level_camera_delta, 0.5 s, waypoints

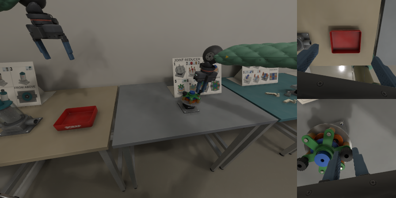R 325 319 539, 0 100 0, 99 0 15, 25. L -421 108 495, -1 100 0, 100 1 -8, 110. Base. Camera 451, 0 58 81, 100 0 0

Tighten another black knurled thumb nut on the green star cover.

R499499500500625500475 L500500500
